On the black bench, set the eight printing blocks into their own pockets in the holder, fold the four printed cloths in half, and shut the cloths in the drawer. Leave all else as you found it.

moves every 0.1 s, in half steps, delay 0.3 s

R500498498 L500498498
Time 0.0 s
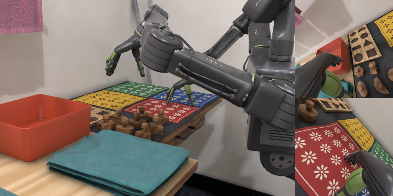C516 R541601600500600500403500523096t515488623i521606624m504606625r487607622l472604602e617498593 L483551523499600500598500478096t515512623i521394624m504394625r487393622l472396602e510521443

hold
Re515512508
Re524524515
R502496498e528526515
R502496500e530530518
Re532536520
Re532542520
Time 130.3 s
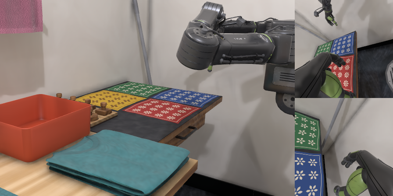C516 R572564674498600502458497591059t515510624i524584625m506584625r490540566l478539559e661518659 L558548545500600500497500400076t515500624i523410626m506406625r490460566l479461560e533520452

R498518496500482500500 L489526559502480502500t500493500i500501500m500504500l500499499
R498516496500482500500 L489526557500480500500t500499500m501501500
R497516496500480500500 L487528559500480500500i500501500
R496516498500480500500 L487528559502478502500i500501500
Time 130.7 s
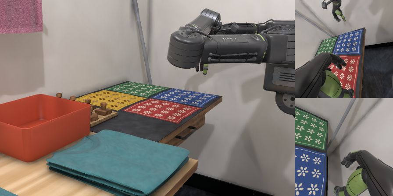C516 R571569674498600501446498584060t515510624i524584625m506585625r490540566l478539559e663520659 L555554558500600500512500401062t515492624i524415626m506414625r490460566l478461560e527523466

R496516498500482500500 L489526557502478502500
R497516496500482500500 L489526559500480500500
R498518496500482500500 L487528559500480500500
R498516496500482500500 L487528557502480500500
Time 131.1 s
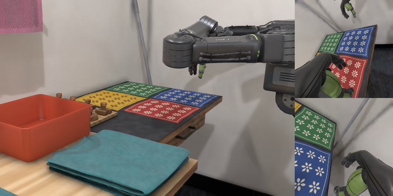C516 R570573673498600501434498575060t515510624i524584625m506585625r490540566l478539559e665522659 L552560572500600500528500404059t515490624i524415626m507416625r490460566l478461559e524526481

R497516496500482500500 L487528557502480502500
R497516496500482500500 L487526559502480502500
R498516496500480500500 L487526559502480500500
R498514496500480500500 L487526557500480500500
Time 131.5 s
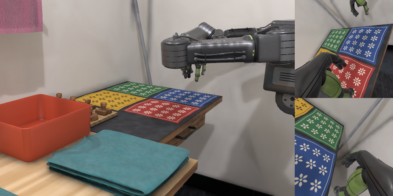C516 R569577673499600500424499565060t515510624i524584625m506585625r490540566l478539559e666523659 L549567585501600500542499409060t515490624i524416626m507415625r490460566l478461559e524529495

R497512496500482500500 L487526557500480500500
R497512496500482500500e498500500 L487526557502480500500
R498514496500482500500e498500500 L487528557502480502500
R498518496500486500500e498506500 L487526559502480502500
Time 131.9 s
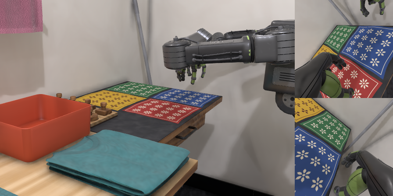C516 R569581673499600500415499553060t515510624i524584625m506585625r490540566l478539559e667525659 L546573599500600499556499417060t515490624i524416626m507415625r490460566l478461559e527532509

R498524496500490500500e496510500 L487528559500478500500
R497528496500494500500e494512499 L490528553500476500500
R497532496e492512499 L490528547502474500500
R498534496e492514499 L491538539502482500500
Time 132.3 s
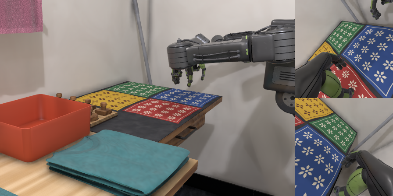C516 R568586672499600500409500542060t515510624i524584625m506585625r490540566l478539559e667525659 L543580612500600500568500426060t515490624i524416626m507415625r490460566l478461559e532535522

R500532498e492512499 L492548533
R500532496 L495554522
R500526496 L497550508
R500522496 L500542500
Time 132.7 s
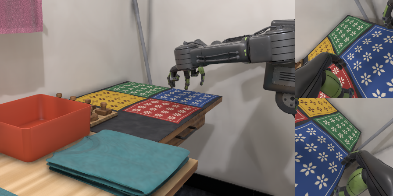C516 R567593672499600499408500540060t515510624i524584625m506585625r490540566l478539559e665528659 L541587624501600500579499439060t515490624i524416626m507415625r490460566l478461559e539538533

R500516498 L500530498
R500508498 L502518498
hold
hold
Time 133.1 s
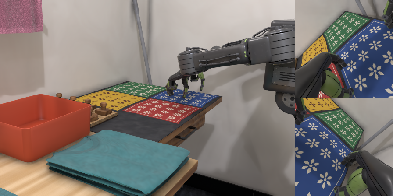C516 R567600672500600499408500540060t515510624i524584625m506585625r490540566l478539559e664531658 L540599627500600500579500439060t515490624i524416626m507415625r490460566l478461559e543543536

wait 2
L500496496
L498494496
L498494496
hold
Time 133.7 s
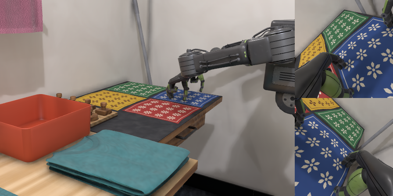C516 R567601672499600499408500540060t515510624i524584625m506585625r490540566l478539559e664531658 L540601627500600500579500439060t515490624i524416626m507415625r490460566l478461559e543545536

hold
R500498498 L500500496
R498504496 L498504496
R497512494 L499510494
R499512494 L498512496
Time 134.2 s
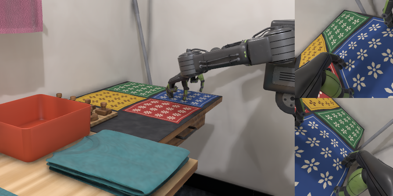C516 R567601672499600499408500540060t515510624i524584625m506585625r490540566l478539559e664531658 L540601627500600500579500439060t515490624i524416626m507415625r490460566l478461559e543544536

R500510496 L500512496
R502510496 L502510498
R502508496500500498500
Lm500499501
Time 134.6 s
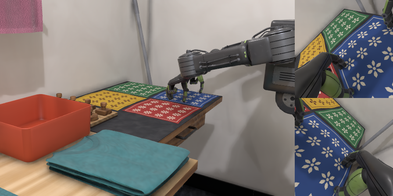C516 R567603672499600500408499540060t515509624i524584625m506584625r490540566l478539559e663532658 L539603626500600500579500439059t515490624i524416626m507416625r490460566l478461559e543545535

hold
Rt501500500 L502506496
Rt501500501 Lm499498501
Rt502500501
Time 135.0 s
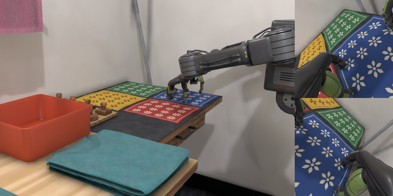C516 R567603672499600500408499540060t514509624i524584625m506584625r490540566l478539559e663532658 L539603626499600501579501439059t515491624i524416626m506416625r490460566l478461559e543546536

R502506496 Lt500501500
Lm500498501
hold
Rm500501501 Li500499499
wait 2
Rt501503500i500495500m500495500 Lt500495500i500506500m500504501
hold
Rt500504500i500495501m500495500 Lt500495500i500506500m500505500
Ri500495501m500495500 Lt500495500i500505501m500505500
Ri500495500m500499500 L503506494498498498500t500496500i500504501
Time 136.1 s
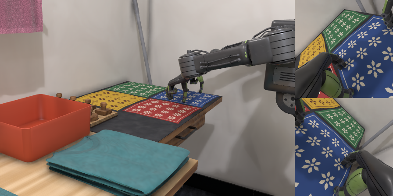C516 R567603672499600500408499540059t515509625i524583625m506584626r490540566l478539559e663532658 L539603626499600501579501439059t515490624i524416625m506416625r490460566l478461559e543545536

Ri500494500 Lt500496500i500504500m501500500
R502506496t501499500i500493500 Lt500496500i500506500
R502506496i500494500 L503508494t500496500i500506500
Ri500493500 Lt500496500i500505500
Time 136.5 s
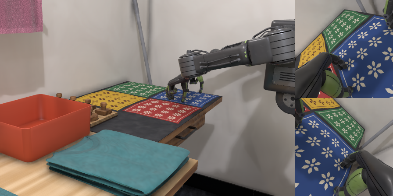C516 R566603672499600500408499540056t514509625i524577626m506583626r490540566l478539559e663532658 L539603627499600501580501439049t515485624i524424626m506417625r490460566l478461559e543545536

Ri500493500 Lt500496500i500507500
Ri500492499 Lt500495500m499500500
Rt501506499i499494498m500497499 L504506497i500502499
Rt501518498i499489496m500492498r500500498l501500498 Lt500495500
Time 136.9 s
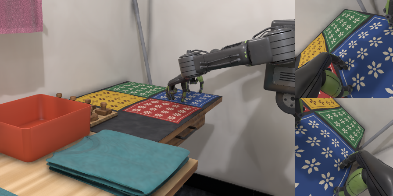C516 R566603672499600500408499540053t514508625i524570626m506582625r490540566l478539559e662532658 L539603626500600501580501440045t515483625i524427626m507417625r490460566l478461559e543545536

Rt502529496i498486496m500487497r500500497 L505506495t500496500
Rt503532494i498487496m500486497r500500497l501500497 Lt500496500
Rt503528494i499489498m500489498r500500497 Lt501495500m501500500
Rt502517495i499490498m500490498r500500497l500500498 L500508498
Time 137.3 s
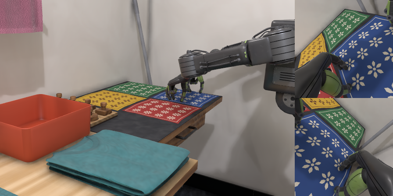C516 R567603672500600500408500540042t514511624i523561624m506577624r490540565l479539558e663532658 L539603626500600501580501440041t514478625i524428625m506416625r490460566l478461559e543545536

R500502498i499491499m500492499r500500497l500500498 Lt501494499i500499500
Rt501511496i498489497m500492499r500500497l500501498 L500506496t501491498i499503500m500503500
R502506498t501513496i498488497m499493499l500501498 Lt502481495i499508499m500509499r500500497l501500498
Rt501514495i497487496m499494499r500501497l500501498 Lt503473491i498513497m499514498
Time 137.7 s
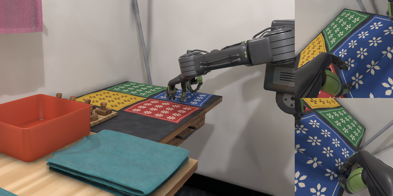C516 R567604671500600500408500540003t517538620i522550622m506562621r490540561l479540555e662532658 L539603626500600500580500440040t515477625i524429625m506416625r490460566l478461559e543545536

Rt501515495i497487496m500494499l500501498 Lt502478492i499513497m499514498r500500497l501500497
Rt502516494i497486494m500493499l500501498 Lt501486495i499510497m500512498r500500497
R508506503t503516494m500493498r499501499 Li500507498m500509498l501500498
R500498498500500500500t504517493m500495498 L500498498500500500500t498516508i501498503m500501503r500500504l500501503
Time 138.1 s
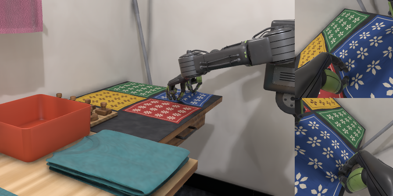C516 R566603671499600500408499539000t515540620i520547624m505555621r490541558l478541553e662533658 L539603626500600500580500440008t517455619i522439623m506424624r490460563l479460557e543545536

Rt504517494m500496499r500502499 Lt498514507m500500503
Lt499510505i501499502m500500502
Lt500500501i501502501m500503501
Rt504517492m499495498 Lt500498501i501503501
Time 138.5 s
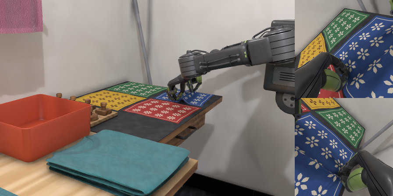C516 R566603671499600500408499540000t514542620i523546624m506550620r490542556l478542551e662532658 L539603626500600500580500440004t516457622i523442624m506433624r490460564l479461557e543546536

L502502498t500502501i500499501m500504501
L504500498t500523499i500480499m500491500
Lt500540498i500464498m500476500
L502496496t500546495i498462496m500468498
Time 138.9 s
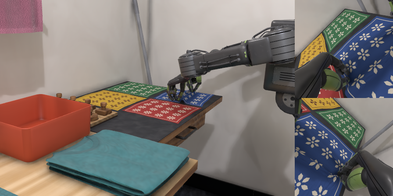C516 R566603671499600500408499540000t514543621i523547624m505550621r490543556l478542551e662533658 L539603626500600500580501440006t515461625i524444626m506434625r490460566l479461559e543545536

L500492496t500535494i499476497m500472497
L500488498t501512498i500496501
L502486498502500502500t500492503i501505503m500502501
L500486498t500487504m500509502
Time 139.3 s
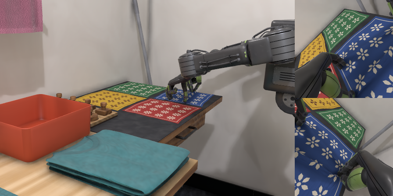C516 R566603671499600500408499540000t514543621i523547624m505550621r490543556l478542551e662533658 L539603626500600500580500440080t516503622i523407623m506408625r490460566l479461559e543545536

L500486498t499490502m500509502
L502486498t499495501
L502488496i500501500
L504488497t500499500
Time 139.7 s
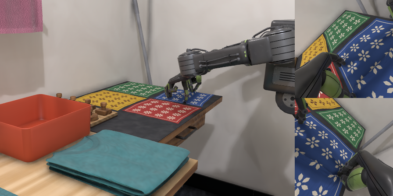C516 R566603671499600500408499540000t514543621i523547624m505550621r490543556l478542551e662533658 L539600626499600501580501440077t516500624i523409626m506407625r490460566l479461559e543544536

L505488495
L507490495500502502500
L509492495
L509494495
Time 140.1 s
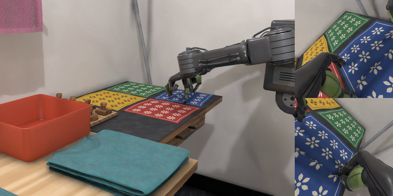C516 R566603671499600500408499540000t514543621i523547624m505549621r490543556l478542551e662533658 L540598626499600501580501440072t515497624i523410626m506409625r490460566l479461559e542543535

L509496495
L507498495
L505498495
L503498494
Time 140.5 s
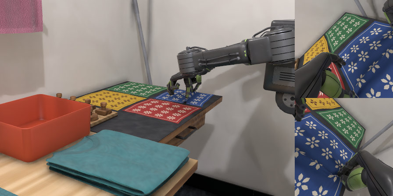C516 R566603671499600500408499540000t514543621i523547624m505550621r490543556l478542551e662533658 L542597626498600501579502439072t515497624i523410626m506409625r490460566l479461559e542542535

hold
hold
Lt500502500i500498500m500498500
L502508498t500504500i500496500m500496500
